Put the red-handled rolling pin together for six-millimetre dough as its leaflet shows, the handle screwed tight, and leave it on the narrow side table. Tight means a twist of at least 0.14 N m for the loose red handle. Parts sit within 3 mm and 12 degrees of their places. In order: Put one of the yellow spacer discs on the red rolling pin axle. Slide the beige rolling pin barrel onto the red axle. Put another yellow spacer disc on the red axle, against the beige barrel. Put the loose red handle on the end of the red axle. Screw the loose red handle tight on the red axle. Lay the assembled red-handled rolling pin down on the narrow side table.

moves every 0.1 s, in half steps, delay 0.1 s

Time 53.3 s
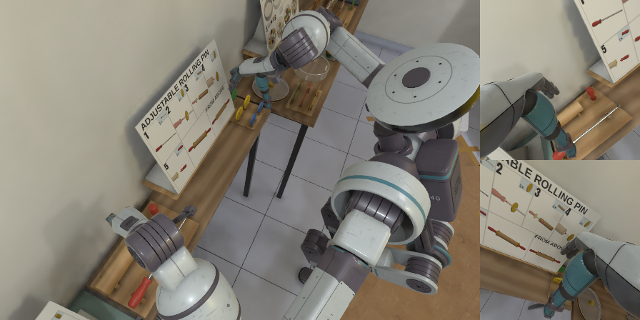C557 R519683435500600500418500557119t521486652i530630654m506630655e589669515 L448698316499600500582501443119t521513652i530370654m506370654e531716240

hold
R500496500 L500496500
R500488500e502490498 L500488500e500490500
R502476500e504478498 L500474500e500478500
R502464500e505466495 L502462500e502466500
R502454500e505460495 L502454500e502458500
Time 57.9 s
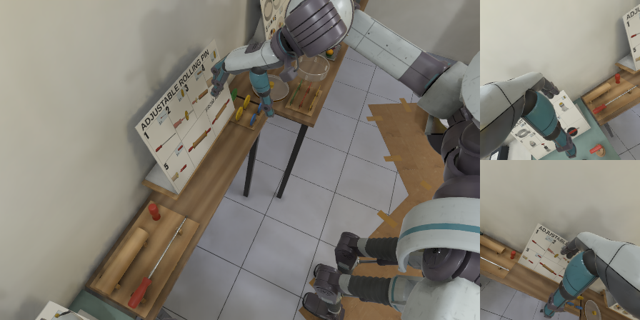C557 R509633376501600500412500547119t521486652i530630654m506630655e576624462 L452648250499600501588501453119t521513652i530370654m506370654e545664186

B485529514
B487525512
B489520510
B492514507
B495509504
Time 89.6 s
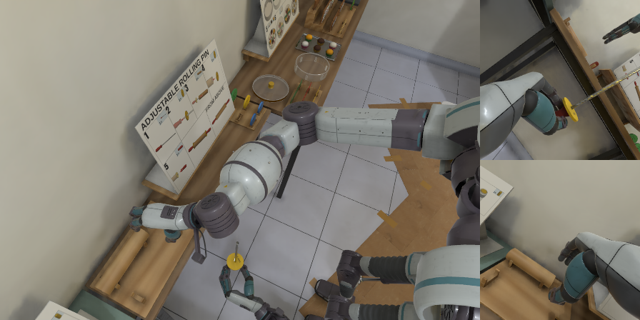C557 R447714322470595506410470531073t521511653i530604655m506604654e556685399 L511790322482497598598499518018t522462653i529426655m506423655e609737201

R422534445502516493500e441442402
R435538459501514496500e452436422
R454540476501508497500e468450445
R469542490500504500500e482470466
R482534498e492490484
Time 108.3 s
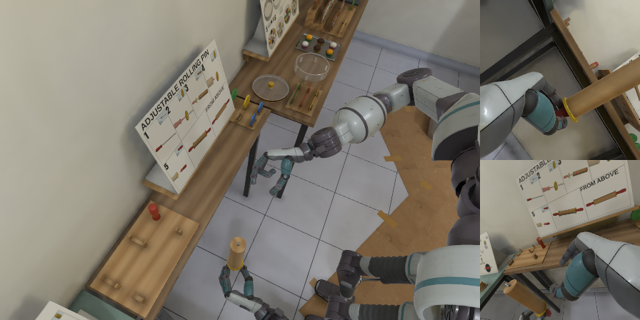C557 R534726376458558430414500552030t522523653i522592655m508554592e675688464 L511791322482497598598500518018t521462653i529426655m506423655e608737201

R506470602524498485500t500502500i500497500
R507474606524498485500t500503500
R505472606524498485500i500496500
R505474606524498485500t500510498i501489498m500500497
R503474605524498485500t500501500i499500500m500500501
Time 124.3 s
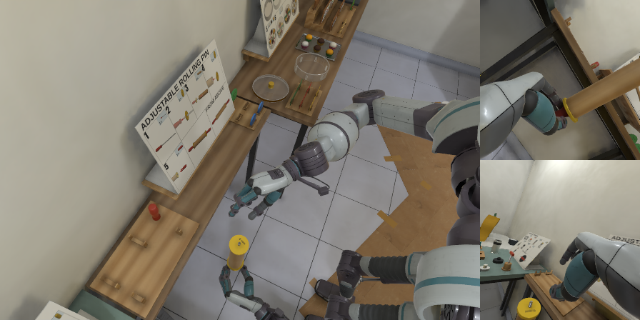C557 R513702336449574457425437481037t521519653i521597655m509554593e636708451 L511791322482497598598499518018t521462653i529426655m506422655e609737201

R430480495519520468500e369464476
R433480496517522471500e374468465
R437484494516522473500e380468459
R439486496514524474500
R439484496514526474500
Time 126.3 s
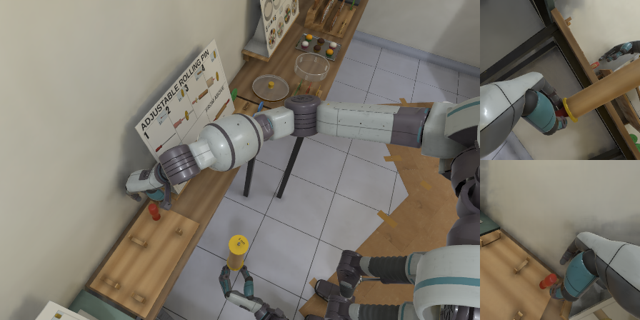C557 R443720353501600500403501526037t521519653i521597655m509554593e561682413 L511791322482497598598499518018t521462653i529426655m506422655e609737201

hold
hold
hold
hold
R499514503t500505500i500496500
R497530503500502500500t500507500i501493500
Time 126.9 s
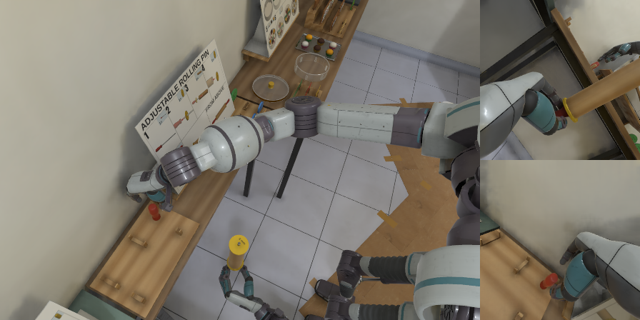C557 R443721353500600500403500526037t521519653i521597655m509554593e562683413 L511791322482497598598499518018t521462653i529426655m506422655e609737201

R497548503
R497554503t500505500i501493500
R499552503t500504500i501493500e508516497
R501540502t500504500i501493500
R501520502t500504500i501493500
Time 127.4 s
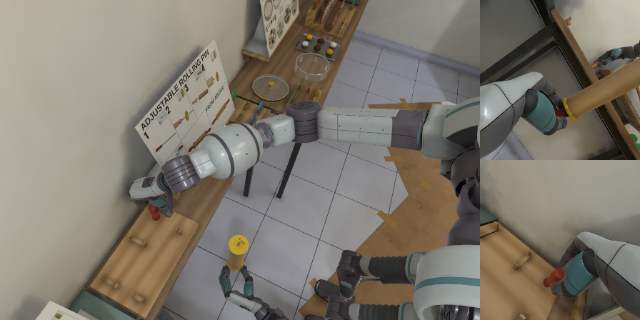C557 R442732353500600500404500526024t522527654i523587655m509554593e563688412 L511791322482497598598499518018t521462653i529426655m506422655e609737201

Rt499505500i500493500
Rt499505500i500493500
Rt500505500i501493500
Rt500502499i500497499
R500500500t501506498i501494498m500500499
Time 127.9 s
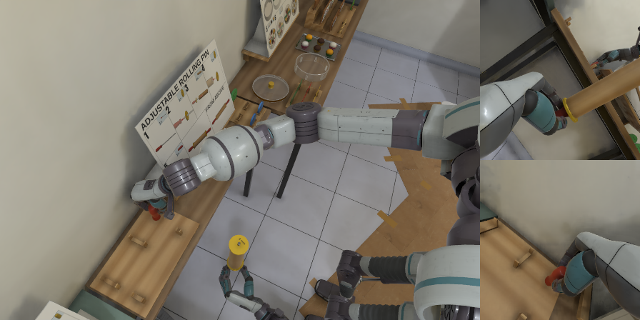C557 R442735354500600500404500526014t521532654i523578656m509554593e564689412 L511791322482497598598499518018t521462653i529426655m506422655e609737201

Rt501511497i501490496m500500496
Rt501513497i502488496
Rm500500496
Rm500500496
Rm500500496
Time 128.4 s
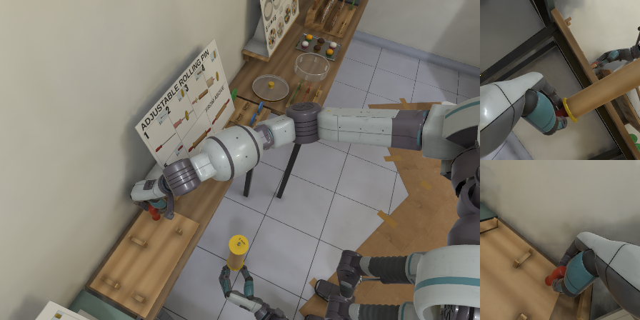C557 R442735354500600500404500526012t521533653i524577655m509554589e564689412 L511791322482497598598499518018t521462653i529426655m506422655e608737201

Rm500500496
hold
Rm500500496
hold
Rt502512497m500500497
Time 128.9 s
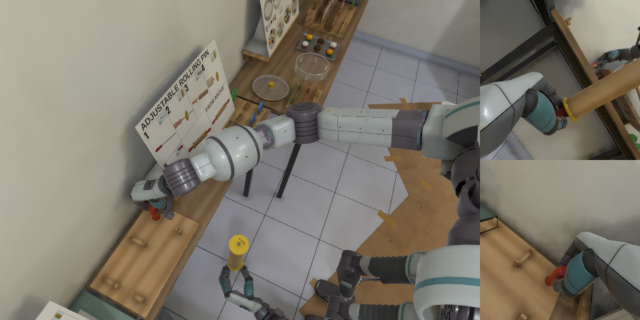C557 R442735354500600500404500526013t521533653i524577655m509554583e564689412 L511791322482497598598499518018t521462653i529426655m506422655e608737201

R500498500m500501498
R500492500
R500482500
R502466499
R502454499502498499500
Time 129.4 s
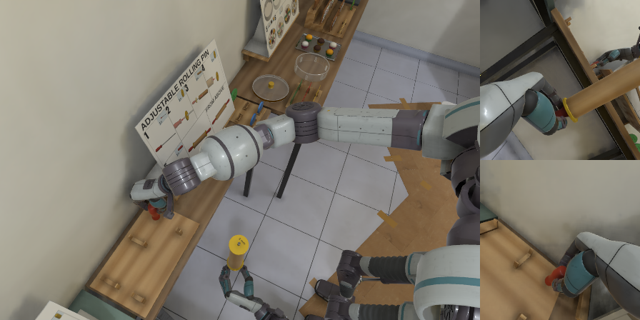C557 R442733354500600500404500526013t521533653i524577655m509555579e564688412 L511791322482497598598499518018t521462653i529426655m506422655e609737201

R509448497502494499500
R520450491500488500500
R537452485500478500500e512484534
R550450480500470500500e517482543
R560450477499466498500
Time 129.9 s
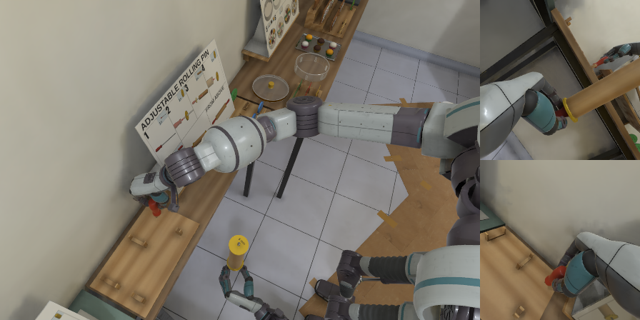C557 R446721352499600501402499518013t522533653i524577655m509555579e564684416 L511791322482497598598499518018t521462653i529426655m506422655e608737201

R564452476499462498500
R565452473499460498500
R565450475499462498500
R567450475497462499500e519480538
R569452474497460499500
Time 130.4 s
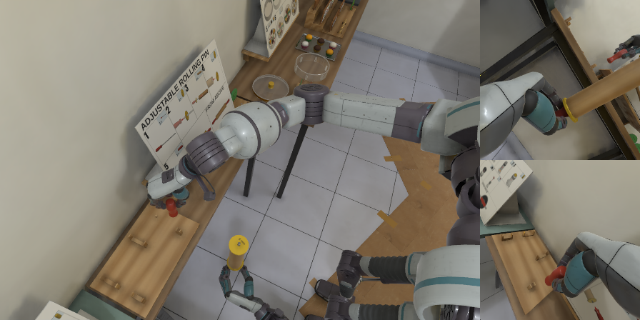C557 R462708345499600501401499485013t522533653i524577655m509555579e569681427 L511791322482497598598499518018t521462653i529426655m506422655e608737201

R564462476499460498500
R557474474499460496500
R547488477499462496500
R543498479499462498500
R542504481499460498500
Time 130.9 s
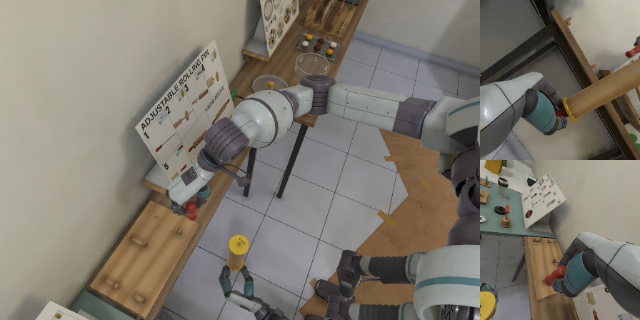C557 R478700339499600501412500452013t522533653i524577655m509555579e574677433 L511791322482497598598499518018t521462653i529426655m506422655e609737201

R544504480497460499500
R546502480497462499500
R550504479499462498500e508500510
R551504476499462498500e505498507
R555504475499464498500
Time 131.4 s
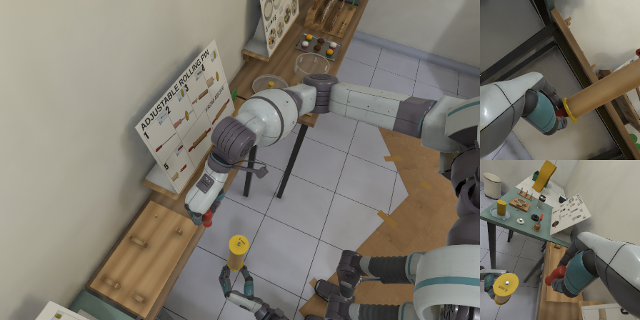C557 R489701334499600500433500426013t522533653i524577655m509555579e577678436 L511791322482497598598499518018t521462653i529426655m506422655e609737201

R559504473499464498500
R562504472499464498500
R562506470499464498500
R562508470499466498500
R551518476499474498500
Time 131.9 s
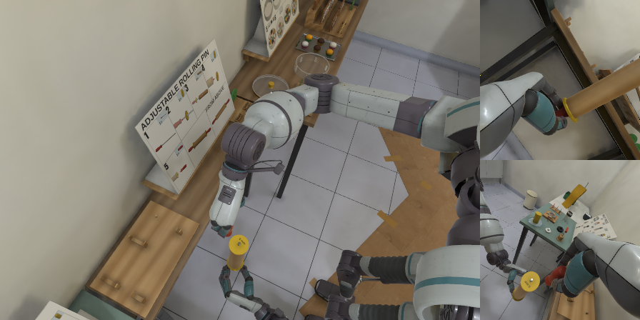C557 R506702326499600500463500407013t522533653i524577655m509555579e578681437 L511791322482497598598499518018t521462653i529426655m506422655e609737201

R536524483499482498500
R520526491499490498500
R507520495
R500512500
hold
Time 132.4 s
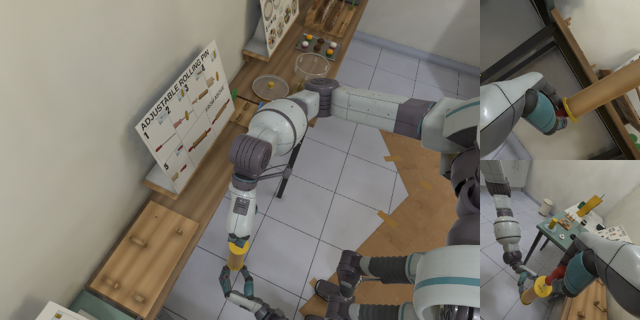C557 R513707323500600500474499403013t522533653i524577655m509555579e579684436 L511791322482497598598499518018t521462653i529426655m506422655e609737201

hold
hold
hold
R500504500
R501510502
R499516504
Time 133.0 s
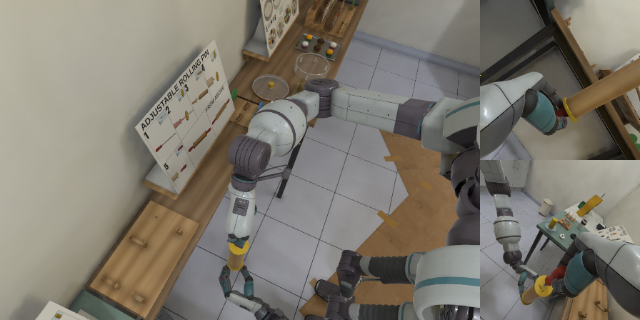C557 R512708323500600499474499403013t522533653i524577655m509555579e580684436 L511791322482497598598499518018t521462653i529426655m506422655e609737201

R499518504502500499500
R501514502
R500510500501500502500
hold
hold
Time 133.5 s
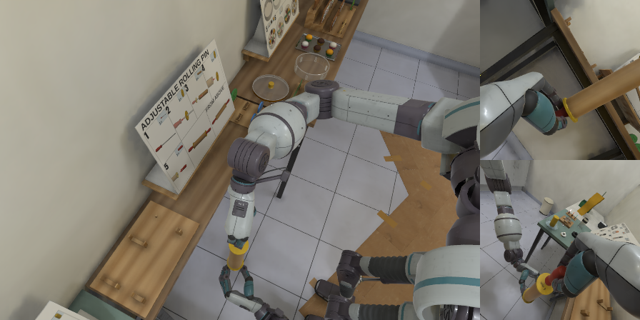C557 R512711324500600500474500403013t522533653i524577655m509555579e581686436 L511791322482497598598499518018t521462653i529426655m506422655e609737201

hold
hold
hold
R501502497
R501504497
R501508497
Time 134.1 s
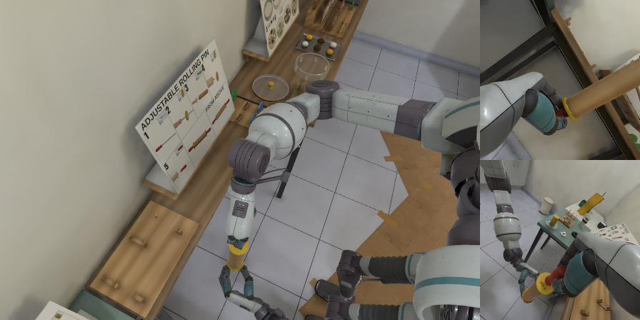C557 R512712323500600500474500403013t522533653i524577655m509555579e581686436 L511791322482497598598499518018t521462653i529426655m506422655e609737201

R501508497e503498501
R502510499e503498503
R500508500
R500512500
R500496500
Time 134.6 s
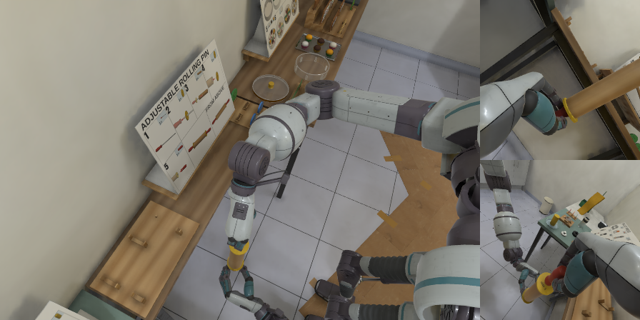C557 R512714323499600500474500403013t522533653i524577655m509555579e581686436 L512791322482497598598499518018t521462653i529426655m506422655e609737201

hold
hold
hold
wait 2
R500496500
R502494499
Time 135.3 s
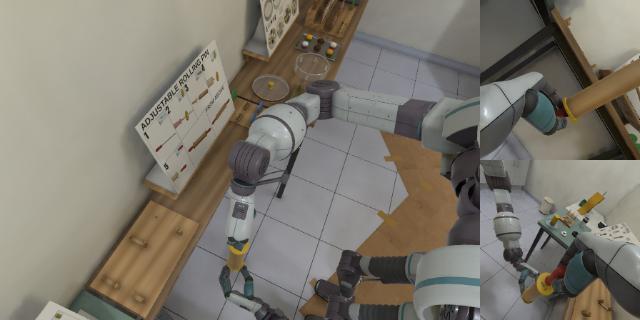C557 R512713323500600500474500403013t522533653i524577655m509555579e581686436 L511791322482497598598499518018t521462653i529426655m506422655e609737201

R502490499
R500488500
R500486500
R500488500
R500490500
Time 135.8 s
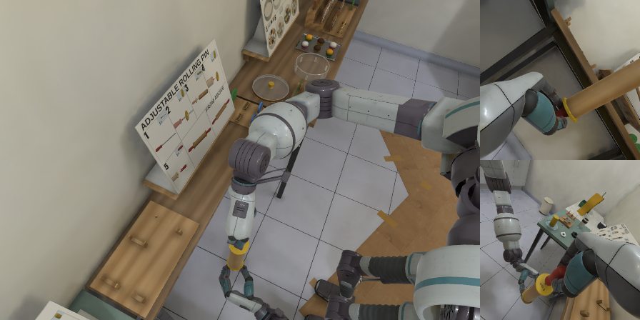C557 R512711323499600500474500403013t522533653i524577655m509555579e581685436 L511791322482497598598499518018t521462653i529426655m506422655e609737201

R500492500
hold
R502498499
hold
hold
hold
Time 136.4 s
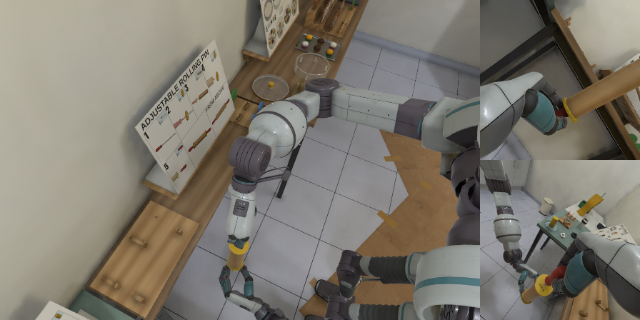C557 R512709323499600500474500403013t522533653i524577655m509555579e580684436 L511791322482497598598499518018t521462653i529426655m506422655e609737201

R501504502499500503500
R501508504
R503512503499500503500
R503510501
hold
R500502500
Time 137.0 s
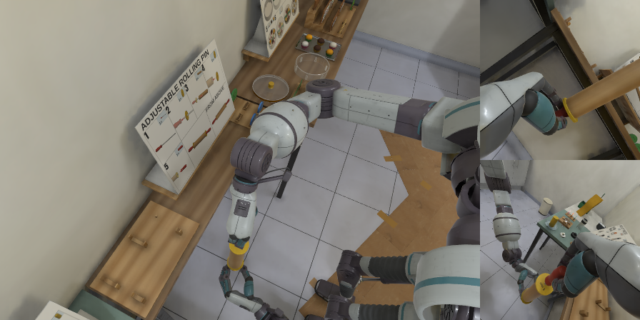C557 R513711324498600499474499403013t522533653i524577655m509555579e582686437 L511791322482497598598499518018t521462653i529426655m506422655e609737201

hold
hold
hold
R500502500
R500506500
R500508500
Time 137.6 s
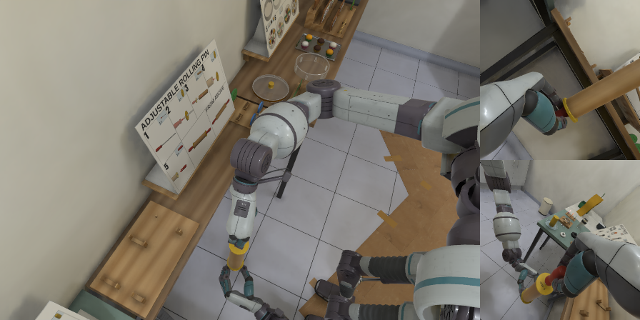C557 R513712324498600499474499403013t522533653i524577655m509555579e582686437 L511791322482497598598499518018t521462653i529426655m506422655e609737201

R501510502
R501510502
R500510500
R500510500
R500510500
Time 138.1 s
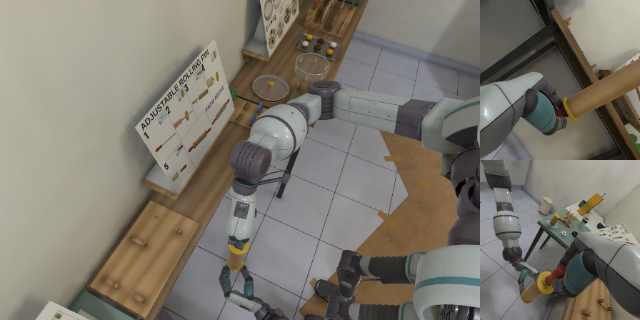C557 R513715324498600499474499403013t522533653i524577655m509555579e583687437 L511791322482497598598499518018t521462653i529426655m506422655e609737201

R500510500
R500510500
R500498500 L500498500
hold
hold
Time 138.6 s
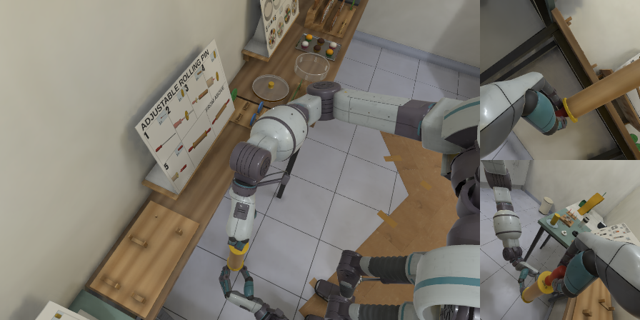C557 R513715324498600499474499403013t522533653i524577655m509555579e583688437 L511791322482497598598499518018t521462653i529426655m506422655e608737201

hold
hold
hold
R500500500500536500500
R501500502499572498500t500511498i502488497m500501499
R503500501499592498500
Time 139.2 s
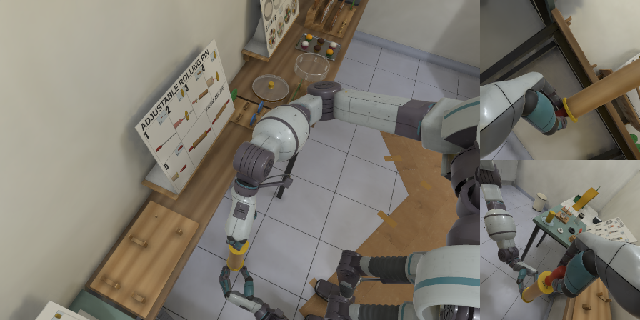C557 R512716324499600500452499412013t521533653i524577655m509556579e585689438 L511791322482497598598499518018t521462653i529426655m506422655e608737201

R503500501498596501500
R501500497499598503500
R502502499501600502500t503513497
R502502499502602499500
R502502499502602499500
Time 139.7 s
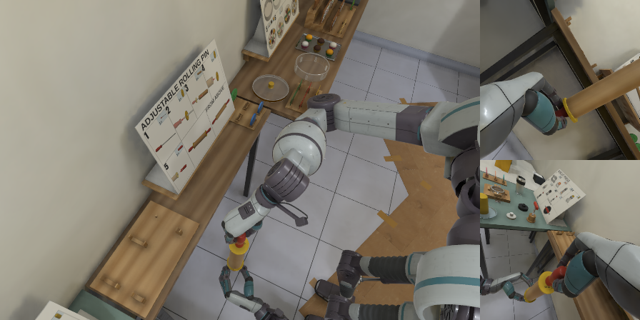C557 R513716324500600499404499471013t520533653i524577655m509556578e586698432 L511791322482497598598499518018t521462653i529426655m506422655e608737201

R501500497502582499500
R501500497503554501500
R502500499504536501500
R503502501504532499500e477500470
R502502499502530499500e469480483
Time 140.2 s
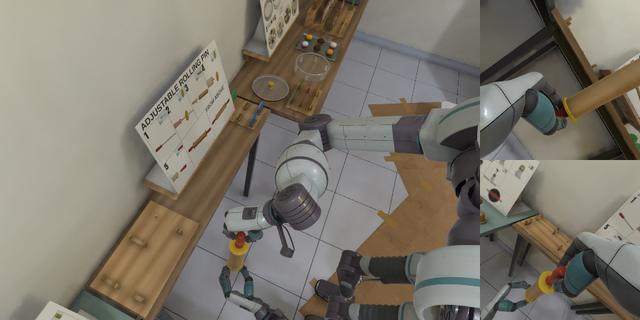C557 R513716324499600499404500527013t520533653i524577655m509556578e580707416 L511791322482497598598499518018t521462653i529426655m506422655e608737201

R499500498502530499500e454446503
R501500496501530497500e438400522
R499500498501532497500e425360528
R501500502501536497500t504512498e424348520
R503502501499538498500e433362502
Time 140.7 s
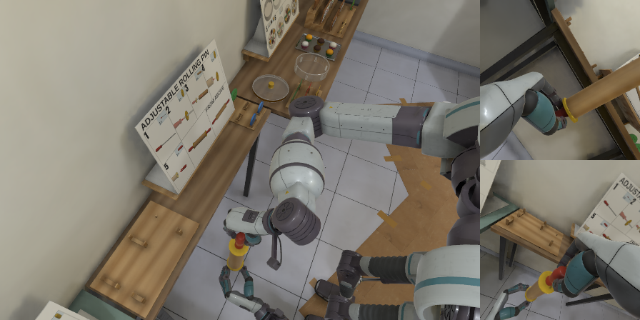C557 R513716324499600501415499553013t520533653i524577655m509556578e567688417 L511791322482497598598499518018t521462653i529425655m506422655e608737201

R502500499499538496500e443376488
R502500499499538496500e452394478
R502498499499528498500e466420480
R502498499e482450489
R500496500e492474496
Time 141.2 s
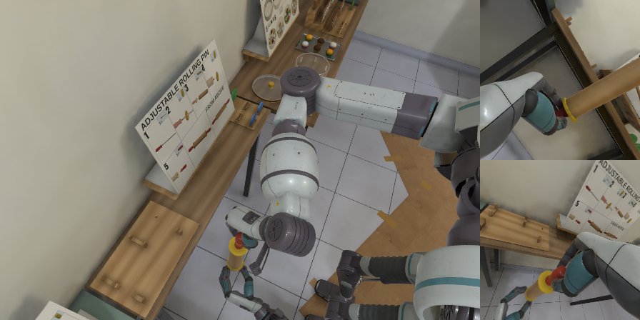C557 R513716324499600500434499575014t522533653i524577655m509556578e553657415 L511791322482497598598499518018t521462653i529426655m506422655e608737201

R500496500499500498500e497488499
hold
R499498498499500498500
hold
hold
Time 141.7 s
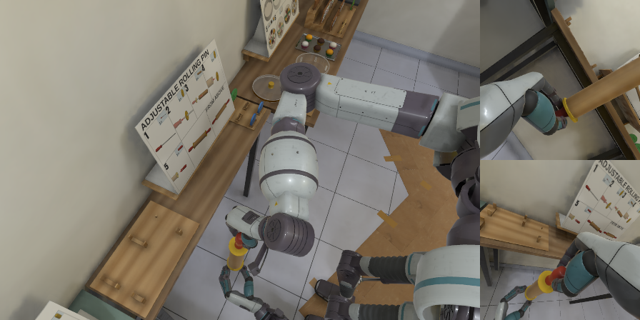C557 R513715324500600500434500575014t522533653i524577655m509556578e553655415 L511791322482497598598499518018t521462653i529426655m506422655e608737201

hold
Re498488501
R502496499e496476499
R502494499e494470500
Re496472499
hold
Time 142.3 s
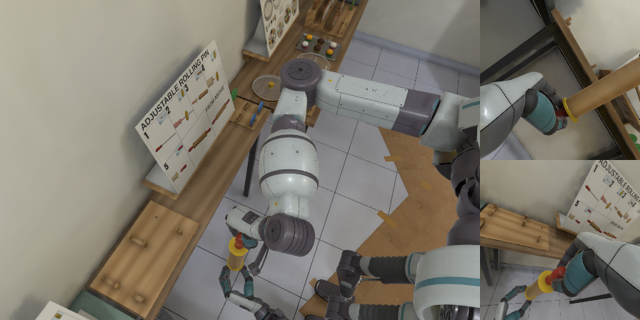C557 R513715324500600500434500575014t522533653i524577655m509556578e552652415 L511791322482497598598499518018t521462653i529426655m506422655e608737201

R498494501
hold
R500496500
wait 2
R500500500
hold
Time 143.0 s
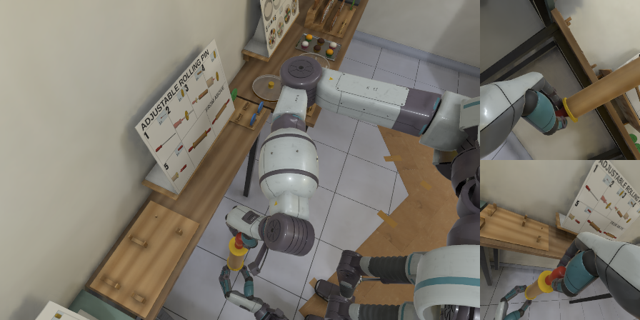C557 R513715324501600500434500575014t522533653i524577655m509556578e552650415 L511791322482497598598499518018t521462653i529426655m506422655e608737201

hold
hold
R500500500
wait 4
R502496499t501506499i500494499e498486501
R502494499500498500500t500501500i500499500e496474501
R500494500501496502500t500499500i500501500e499478503
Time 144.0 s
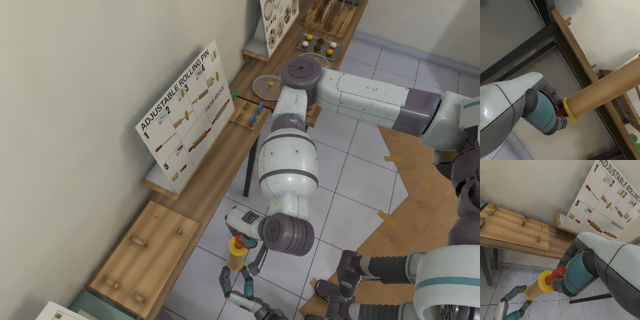C557 R513715324501600500434501575014t522533653i524577655m509556578e552649415 L511791322482497598598499518018t521462653i529426655m506422655e608737201

R502498499500494500500e502490506
R502498499498484501500t500499500i500501500e508488516
R501500502499466503500t500499500
R499500503499434503500t500495500i499505500m500500501e531462559
R501500502501406502500i499508499m500499506
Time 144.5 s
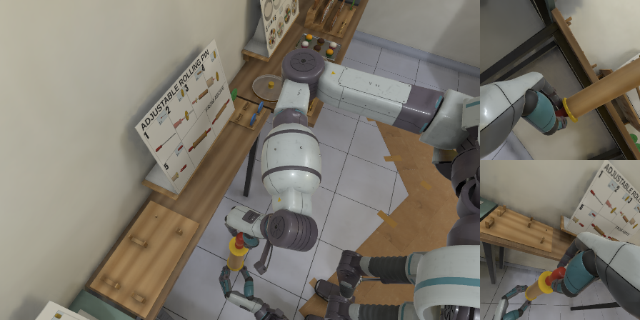C557 R513714324500600500425500566017t522531654i524579655m509556578e553644418 L511791322482497598598499518018t521462653i529426655m506422655e608737201

R501498504501392502500m500500507e565452596
R501496502498390501500t500500499m500500507
R501498502497392499500t500502499m499500507e572458585
R501500502496396499500t500502500m499499506e564454569
R500498500496408501500m500499505
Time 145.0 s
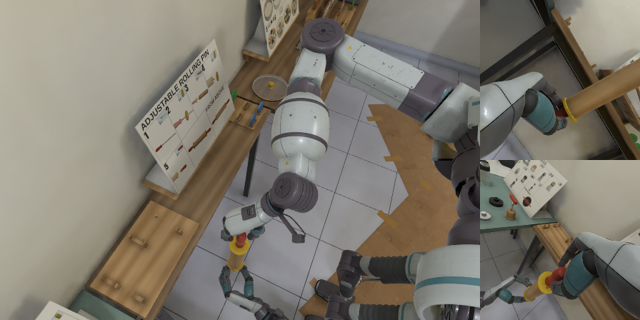C557 R513715324500600502402500482024t522528653i523587654m509556588e567633438 L512791322482497598598499518018t521462653i529426655m506422655e608737201

R500498500496422499500m500500502
R500500500497432499500m500500502e513440506
R498498501497438499500
R497498499497446499500
R497500499497452499500
